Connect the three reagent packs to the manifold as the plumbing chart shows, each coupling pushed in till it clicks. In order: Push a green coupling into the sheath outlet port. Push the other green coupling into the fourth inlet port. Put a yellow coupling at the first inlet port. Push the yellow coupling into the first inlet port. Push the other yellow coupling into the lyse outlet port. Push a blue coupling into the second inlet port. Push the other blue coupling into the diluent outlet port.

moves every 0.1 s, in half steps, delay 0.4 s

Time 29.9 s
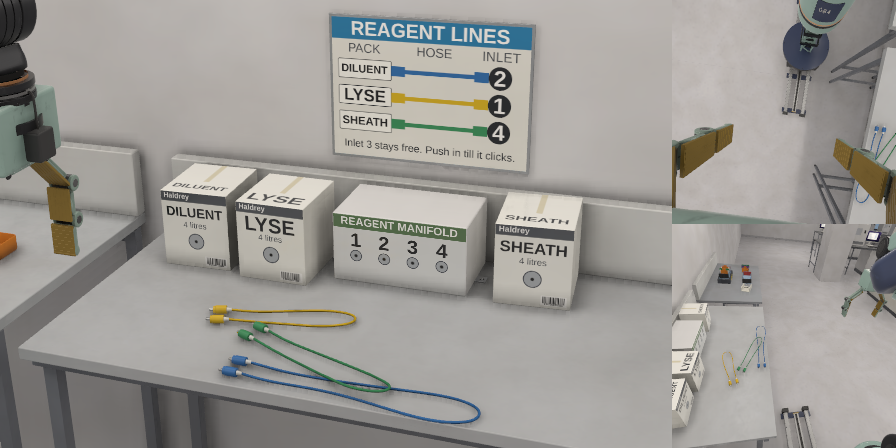C523 R406649560500600500534500594176e316513617

hold
B502500503
B508500511
B516500522
B524500534
B532499544
B539497553
B546495561
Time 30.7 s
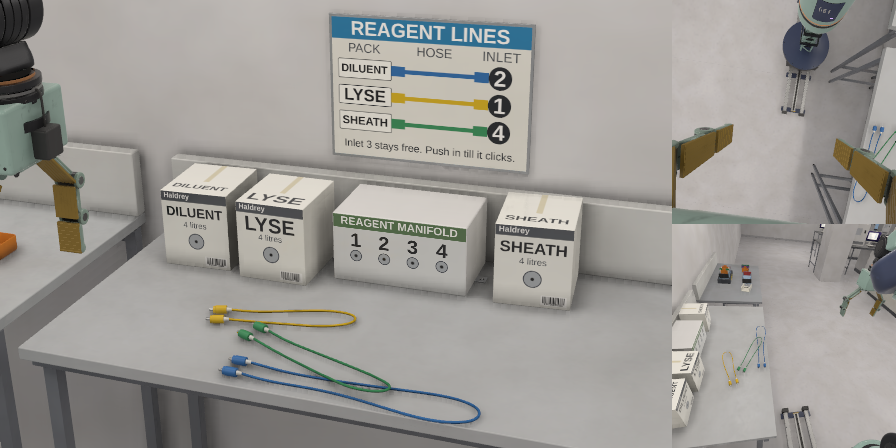C523 R411649563501600500531500595176e320513618

B551493568
B555490573
B558486577
B559482579
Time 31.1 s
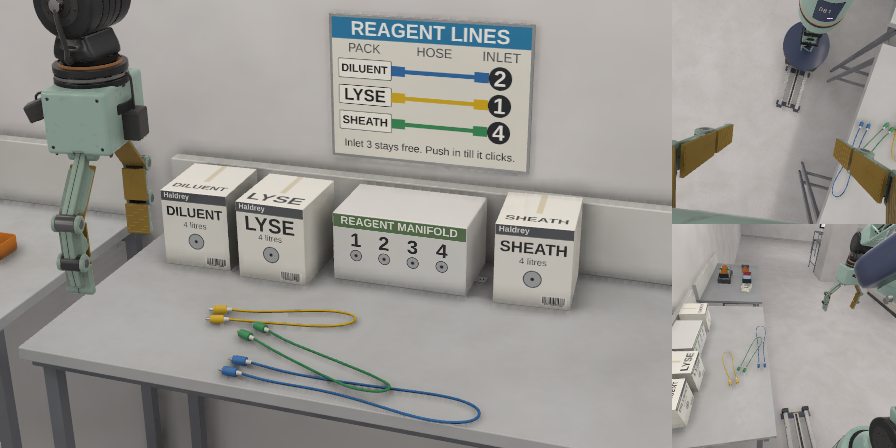C523 R434649578500600500519500598176e333513620

B558478581
B555475579
B552474576
B547473572
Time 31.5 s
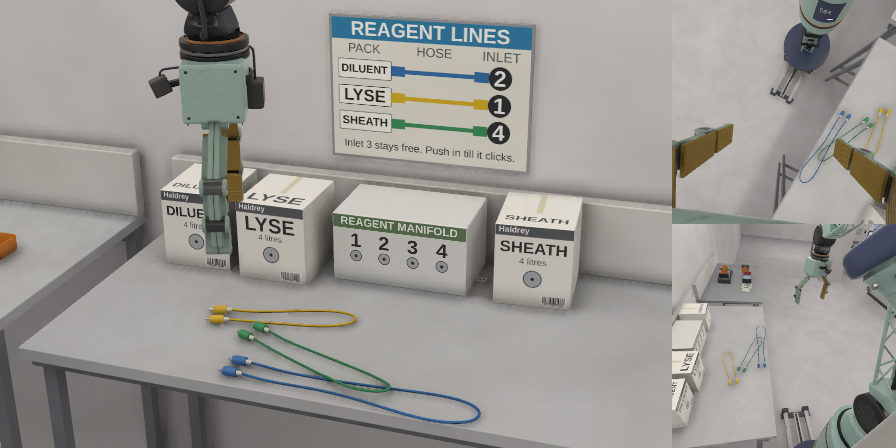C523 R468649606500600499497501600176e360513626

B541472567
B535473559
B529476551
B522480541
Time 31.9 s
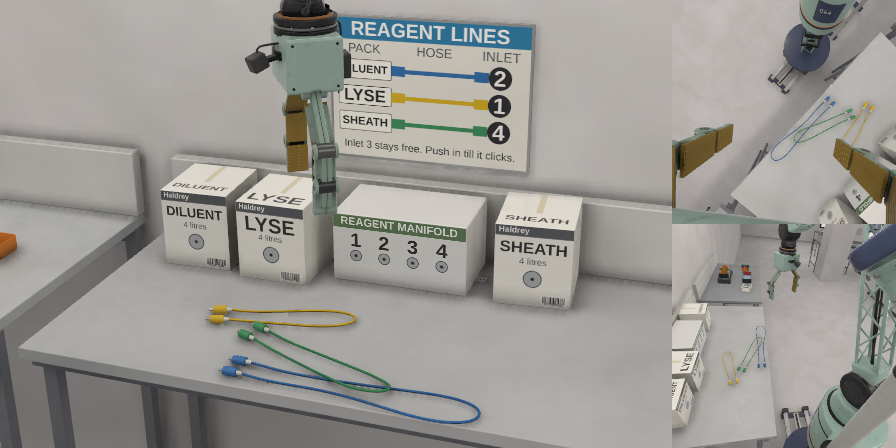C523 R494649638500600499474501596176e385513632

B516485531
B510491520
B504496509
hold
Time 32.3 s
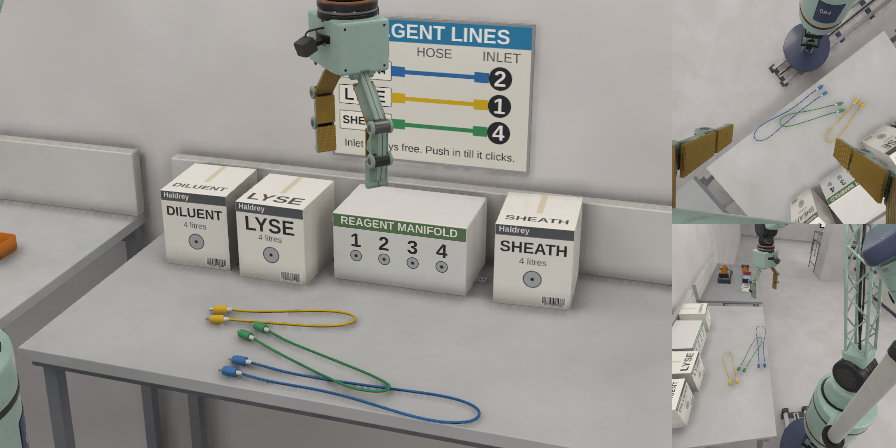C523 R507649660500600499458501591176e402513637

hold
hold
hold
R494508505500494500460
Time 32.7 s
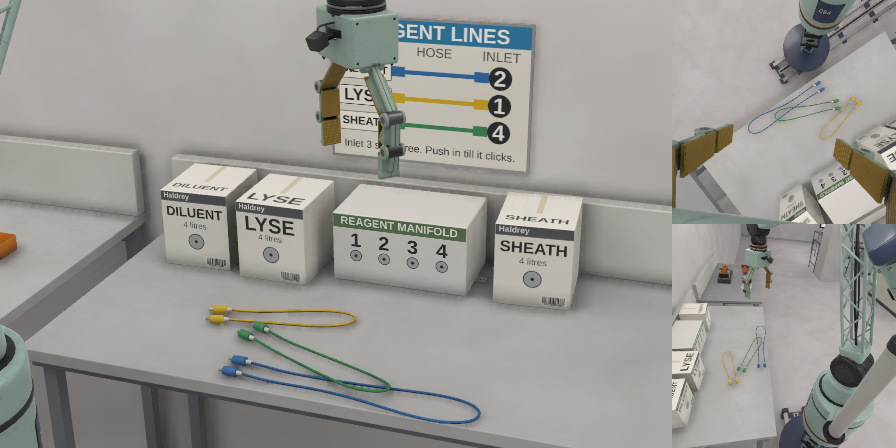C523 R510649667500600499453501588176e407513639

R490520512500486500460
R479540525500474500460
R471554533500464500460
R462568544500454500460
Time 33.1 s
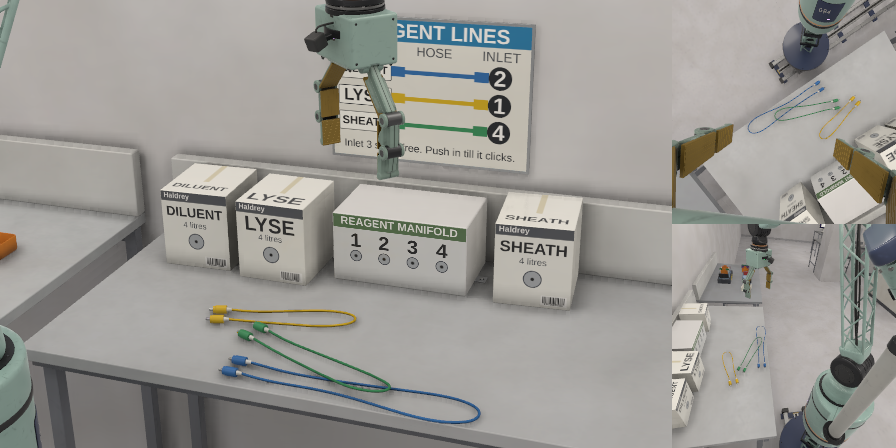C523 R509649666500600500453500588176e407513638

R456578549500446500460
R451582554501442499460
R451580554503442500460
R451578554503444500460
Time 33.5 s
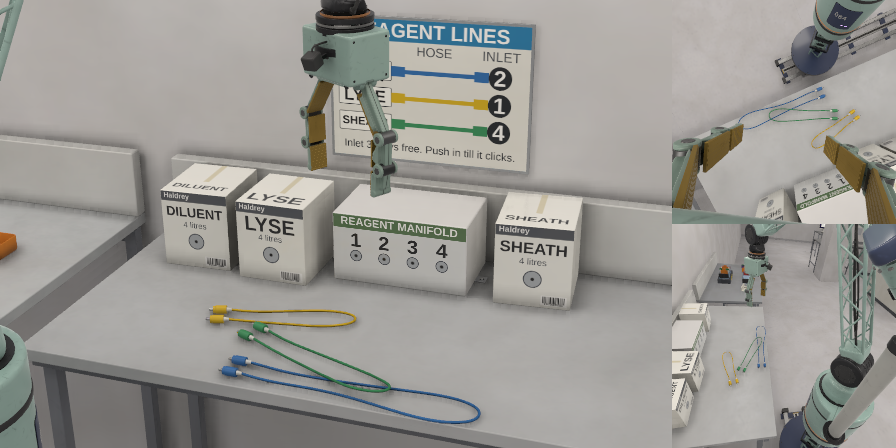C523 R504659672500600499435500576142e408514641

R453580555503444500460
R450580555506442500460
R450578555507444499468
R450580555508444500500
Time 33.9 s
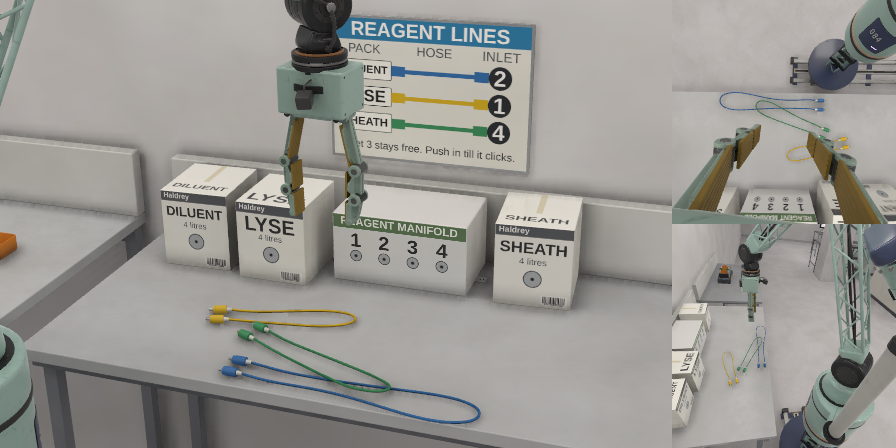C523 R494676684500600499409501541084e410516648

R450580555507442502500
R451582554508442503500
R453582555508444503500
R454580551508444503500
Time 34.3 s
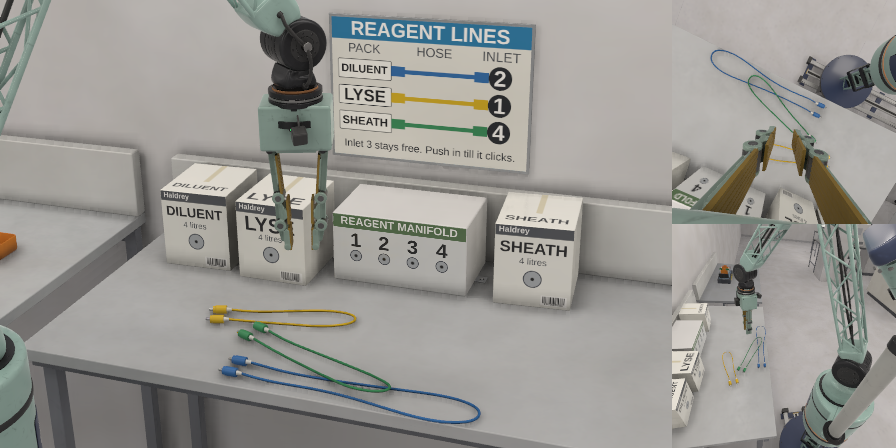C523 R483694695501600500400501499030e415519657

R457580548508446503500
R463578540507452504500
R472574534506460503500
R481560526506470503500
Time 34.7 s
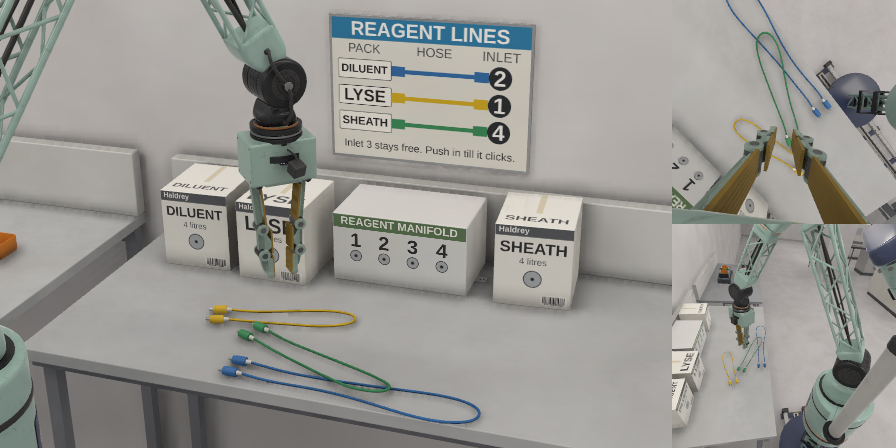C523 R472714708498600503412500452030e424528672

R487546515504480502500
R494530508
R498518504503498500500
R501508501503500500500
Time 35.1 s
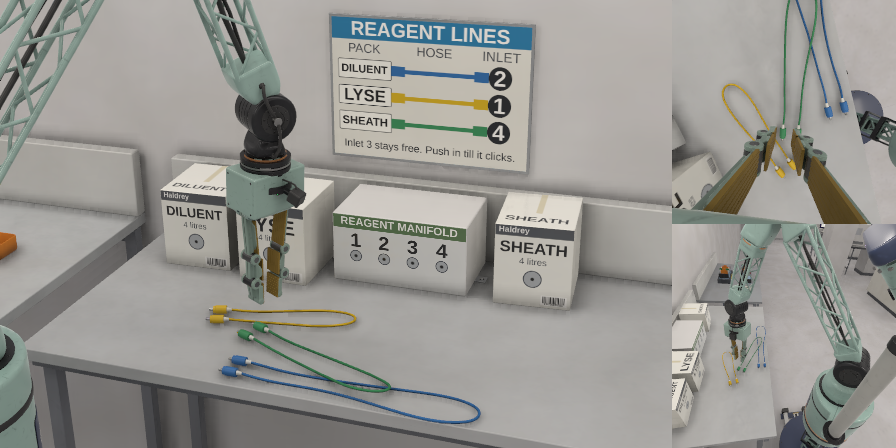C523 R465729715494600504429499429030e430535681

hold
hold
R500498500500500500492
hold
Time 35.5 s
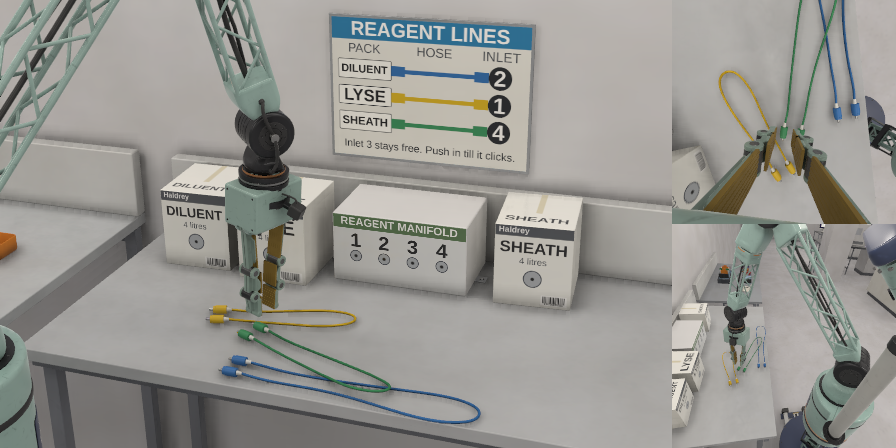C523 R464735717494600505434499425030e434540686

hold
hold
R500502500
R497508500
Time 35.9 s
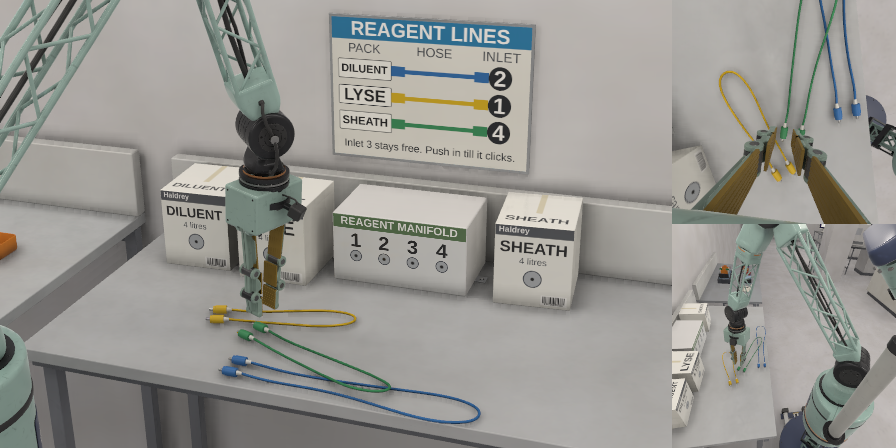C523 R464734717494600505434500425030e435540686

R499516501497500497500
R499528501496500496500
R499536501496500493500
R499536499
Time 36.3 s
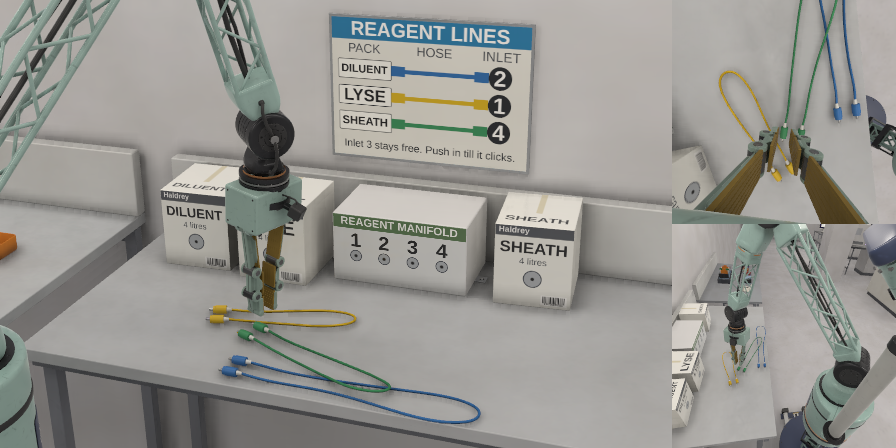C523 R464735717494600505434500425022e435540686

R499528501
R500520500499500499500
R500512500
R500504500
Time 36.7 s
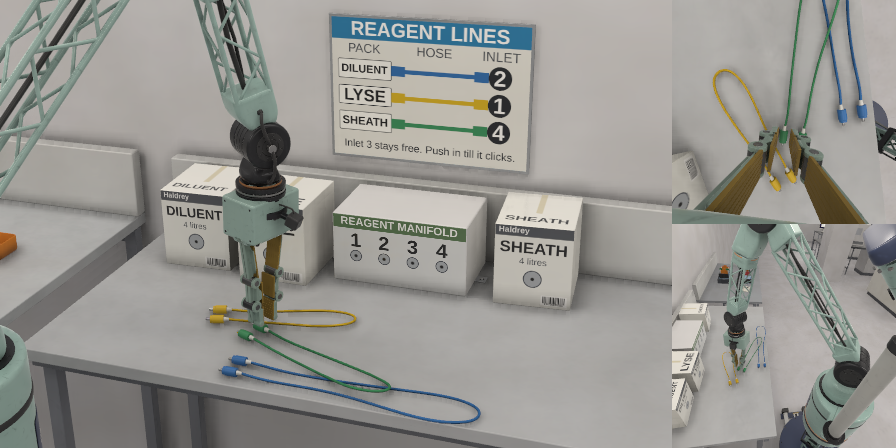C523 R464741717497600503434500425022e437544690

hold
hold
R500500500500500500478
hold
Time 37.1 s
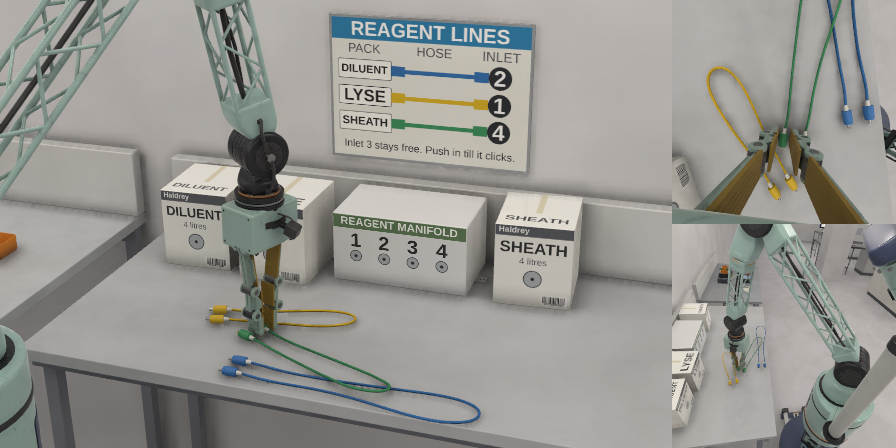C523 R464745717497600502434500425022e439547693

hold
hold
hold
hold
R500492500
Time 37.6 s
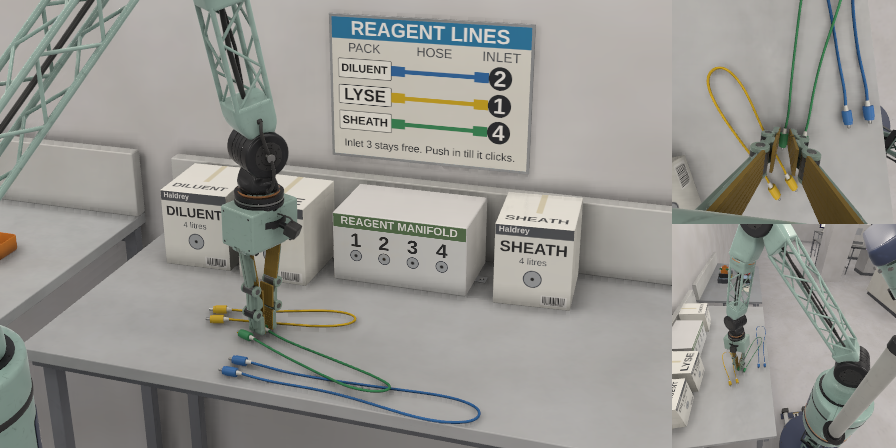C523 R464745717497600502434500425016e439547693

R504484499
R516468499500504500500
R531454498500508500500
R553446495499514501500
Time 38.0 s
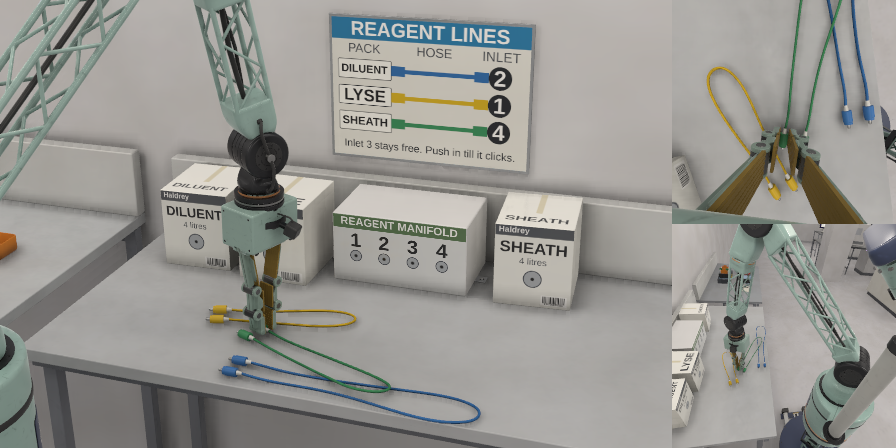C523 R464745717497600502434500425015e439547693

R575444493500522500500
R594456492500528500500
R604464491500530500500
R611474492499532499500
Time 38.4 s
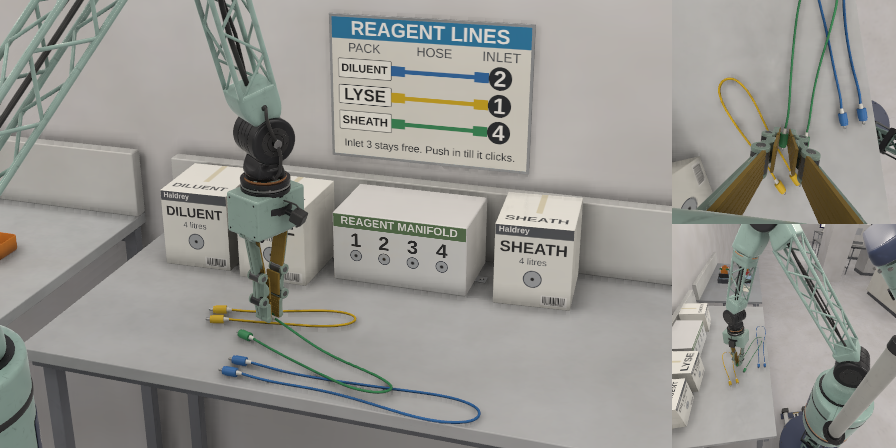C523 R470735717498600503430500429015e436542687

R612480491499532499500
R613486493499532496500
R615492494499532496500
R615494494500532494500
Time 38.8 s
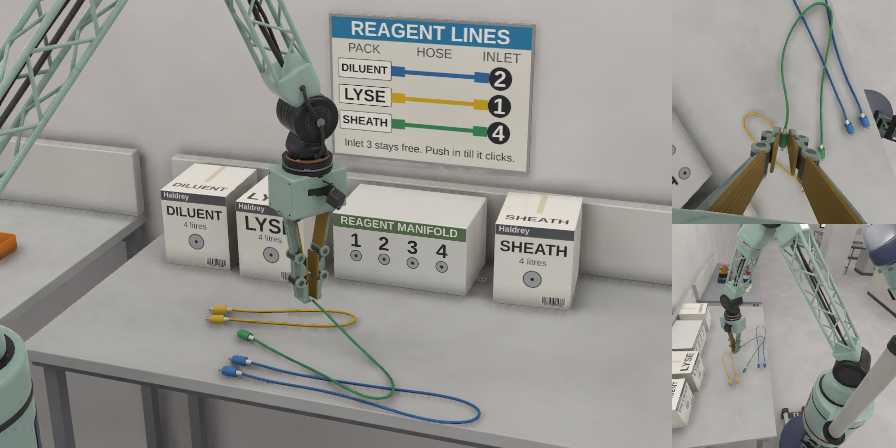C523 R492727715496600503416499446015e442542679

R615498494500532494500
R613498495500532494500
R615500500499532496500
R615504500499532496500
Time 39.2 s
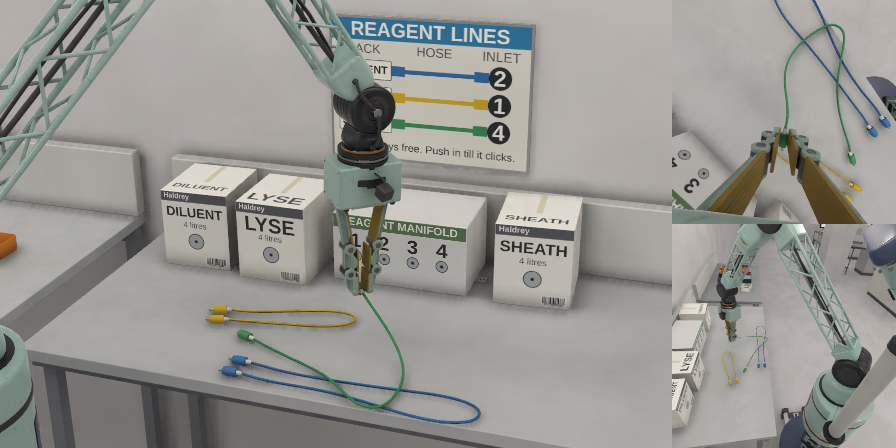C523 R513724714497600503407498464015e449546676

R616506501500532494500
R615510503500532494500
R613512507500532494500
R613516512500530494500
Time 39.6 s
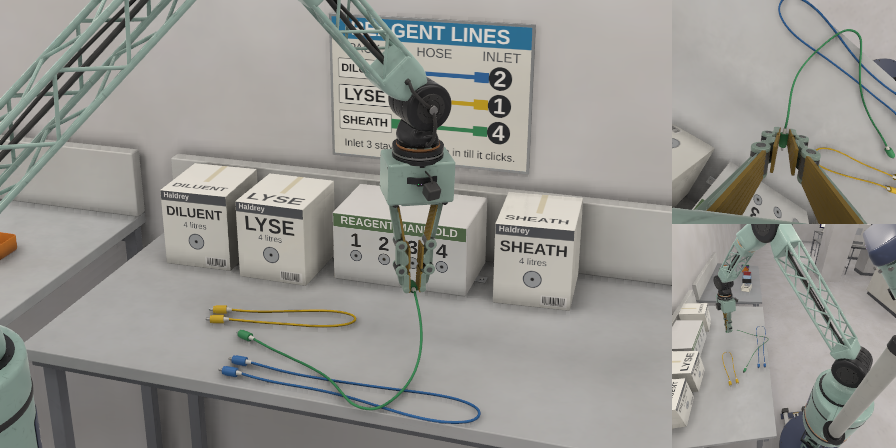C523 R537723713497600503401498488015e460556674

R610518515500528494500
R601522523502524493500
R591526530502518493500
R574524535502510493500
